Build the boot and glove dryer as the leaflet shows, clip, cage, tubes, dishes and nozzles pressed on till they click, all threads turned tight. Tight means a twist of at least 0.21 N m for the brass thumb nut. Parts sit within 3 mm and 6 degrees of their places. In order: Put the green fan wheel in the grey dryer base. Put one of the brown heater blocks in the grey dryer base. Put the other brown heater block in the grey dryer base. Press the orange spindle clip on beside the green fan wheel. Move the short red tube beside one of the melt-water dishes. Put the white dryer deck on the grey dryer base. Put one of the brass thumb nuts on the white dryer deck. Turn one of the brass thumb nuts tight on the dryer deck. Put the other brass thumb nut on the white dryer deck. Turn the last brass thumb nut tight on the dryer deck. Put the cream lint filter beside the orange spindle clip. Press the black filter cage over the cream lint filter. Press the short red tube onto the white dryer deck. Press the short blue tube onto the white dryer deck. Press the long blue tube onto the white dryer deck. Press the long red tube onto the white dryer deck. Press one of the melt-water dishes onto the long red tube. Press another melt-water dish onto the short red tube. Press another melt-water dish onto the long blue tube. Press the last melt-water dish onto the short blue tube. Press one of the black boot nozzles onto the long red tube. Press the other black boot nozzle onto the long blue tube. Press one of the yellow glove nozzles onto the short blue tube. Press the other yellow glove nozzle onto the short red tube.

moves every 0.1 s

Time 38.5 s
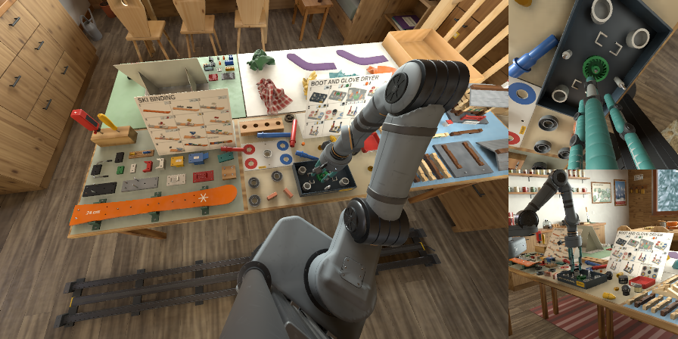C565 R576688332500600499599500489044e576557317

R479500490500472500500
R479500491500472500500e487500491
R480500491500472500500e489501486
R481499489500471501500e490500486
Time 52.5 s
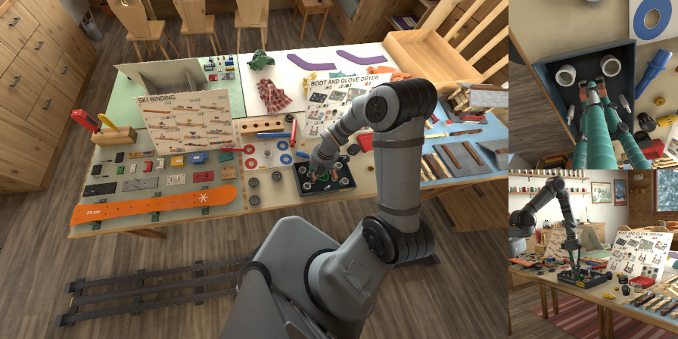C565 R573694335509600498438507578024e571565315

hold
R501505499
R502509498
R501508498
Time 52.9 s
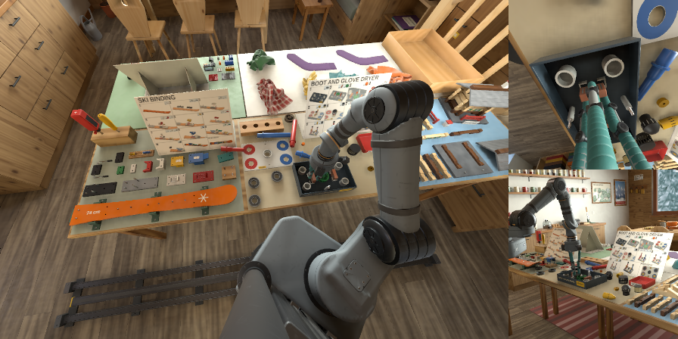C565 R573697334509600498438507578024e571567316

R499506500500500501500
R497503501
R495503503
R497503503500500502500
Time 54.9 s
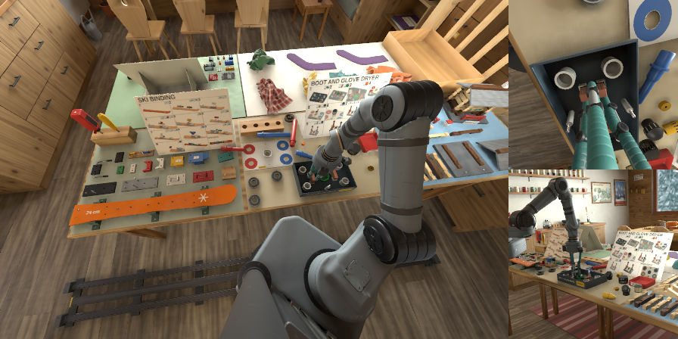C565 R573697335500600499438501579024e576567317

R500502501
hold
R499502500
hold
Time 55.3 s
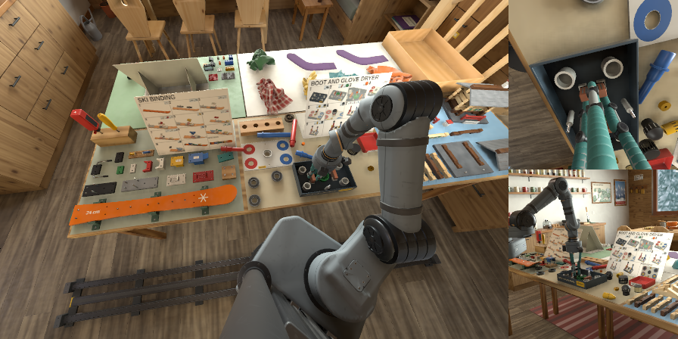C565 R573697335500600499438501579024e575567317

R500502499
hold
R501502499
hold
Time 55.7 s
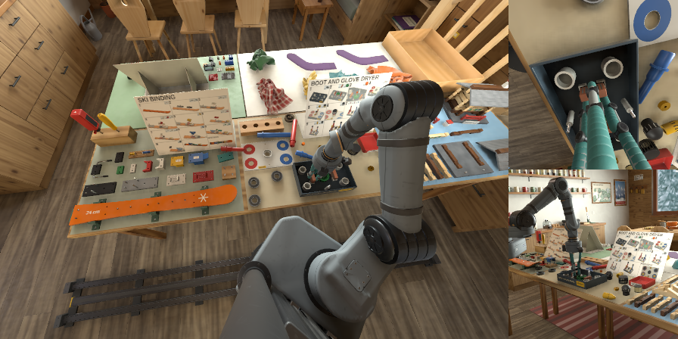C565 R573697335500600499438501579024e576567317

R501502500
R500503500
R500504500
hold
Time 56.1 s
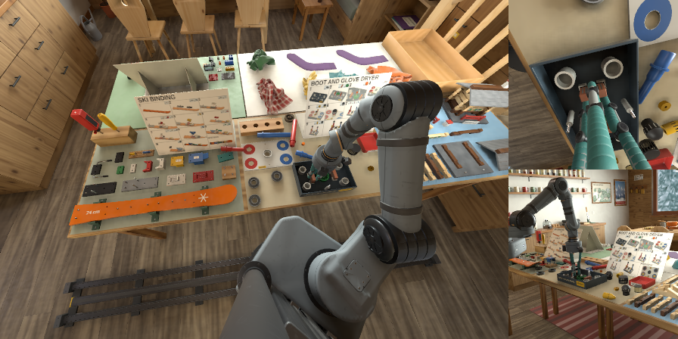C565 R573697335500600499438501579024e576567317

hold
R500503500
R500502500
R501502500
hold
R501502501
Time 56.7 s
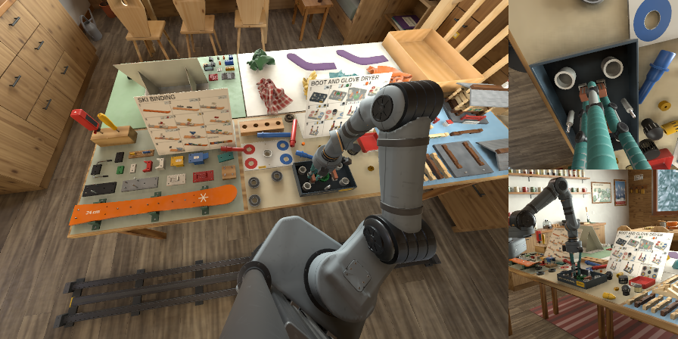C565 R573697335500600499438501579024e576567317

hold
R500502501
R499502501
hold
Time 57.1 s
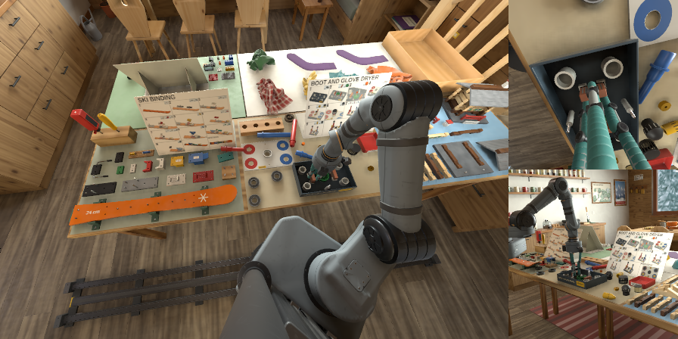C565 R573697335500600498438501578024e575567317

R499502500
R499502499
hold
R500502498
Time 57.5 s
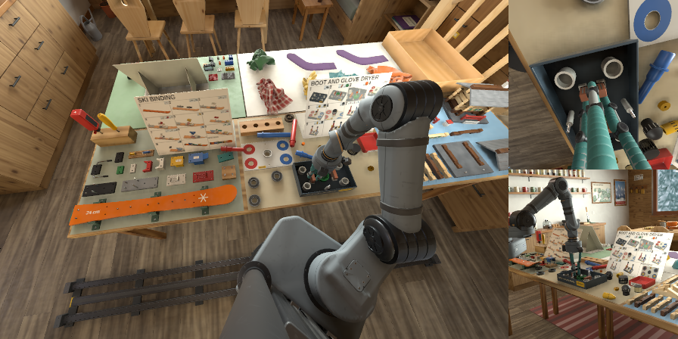C565 R573697335500600499438501578024e575567317

R501502498
R502502499
hold
R502502501
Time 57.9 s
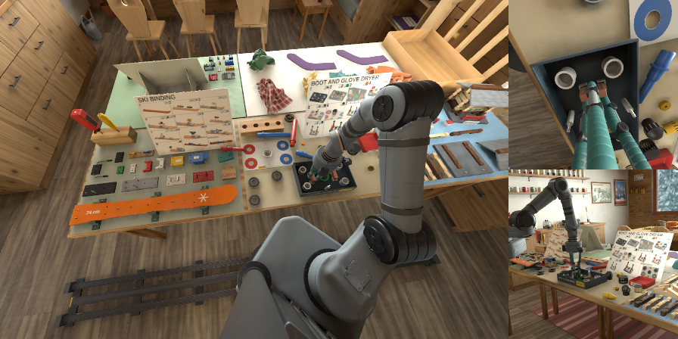C565 R573697335500600499438501579024e576567317

R501502502
R500502502
R499502502
R498502502
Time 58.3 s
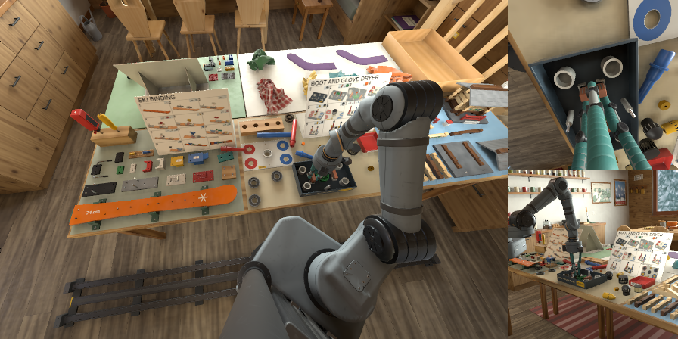C565 R573697335500600499438501579024e576567317

R497502501
R498502499
R500502498
R501503499
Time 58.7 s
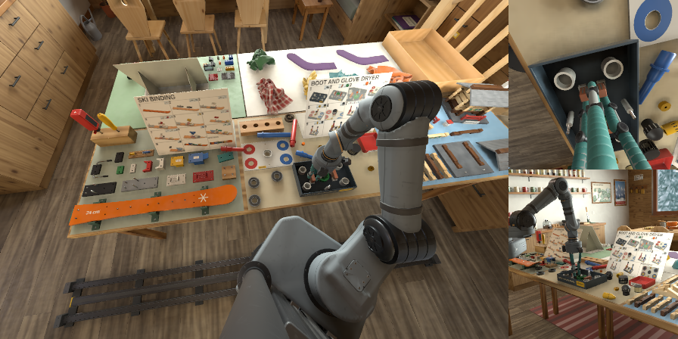C565 R573698335500600499438501578024e575567317

hold
R500501500
hold
hold
hold
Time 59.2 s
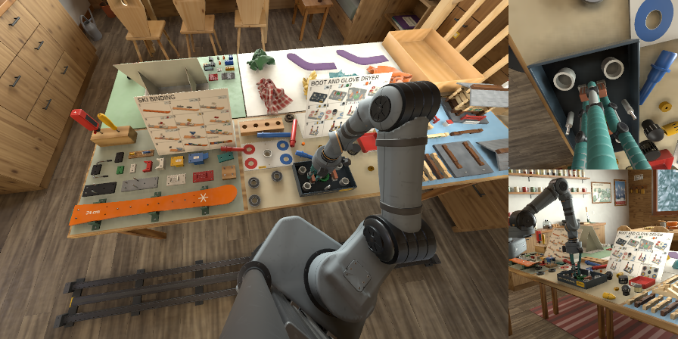C565 R573698335500600499438501578024e575568317

R500503500
R500505500
R500504500
R500501500500500500512
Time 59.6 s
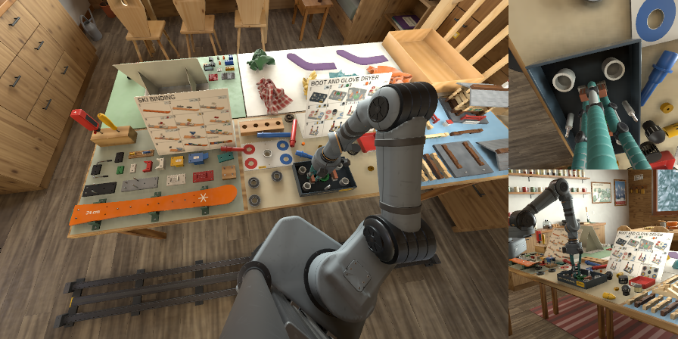C565 R573699335500600499438501578025e575569318

hold
hold
hold
R500498500
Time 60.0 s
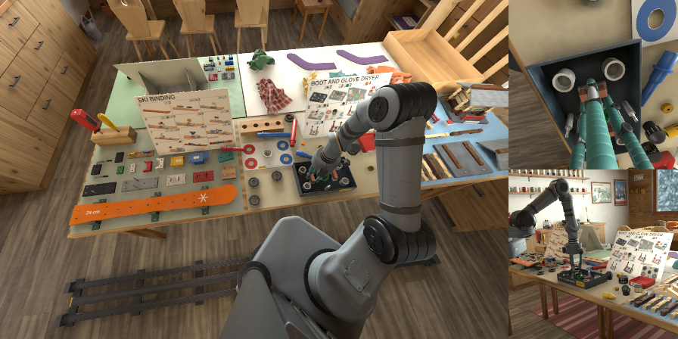C565 R573699335500600499438501578036e575569318

R500488502500501500500
R500478507500503500496
R499475521500509500500
R498479535500515500500
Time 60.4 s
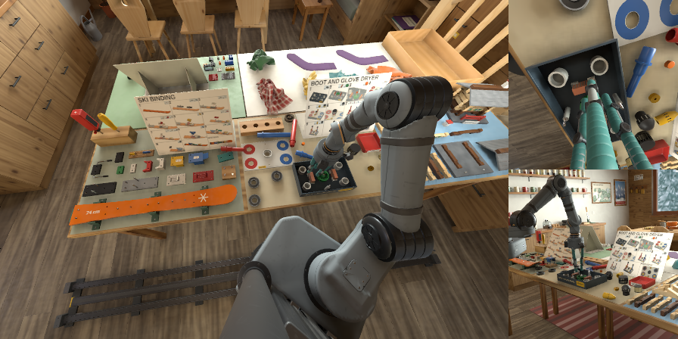C565 R572690342500600500446500584032e576564316

R497488542500517500500
R497496543500518500500
R497501543500518500500
R497502544500518499500
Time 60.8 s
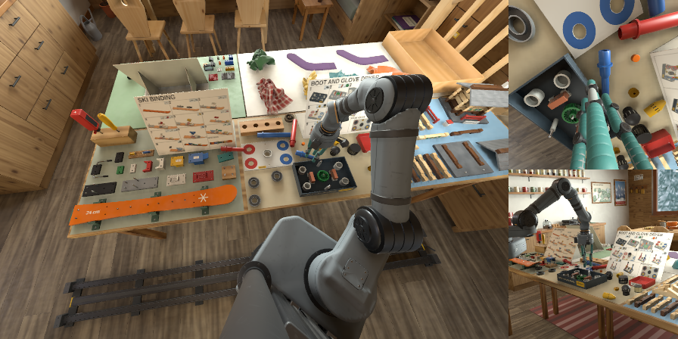C565 R571689360500600498471502596032e574568323

R497503544501518499500
R497504544501518500500
R498504543501518500500
R498506541501517499500
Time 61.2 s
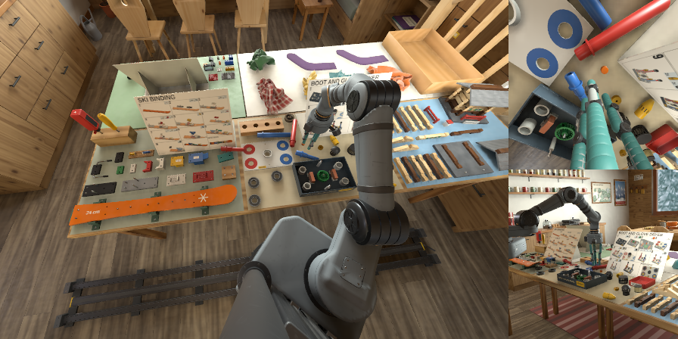C565 R569690379500600498499502600032e571579333

R498510534502514499500
R498512525502510500500
R500507513502505500500
R500502504
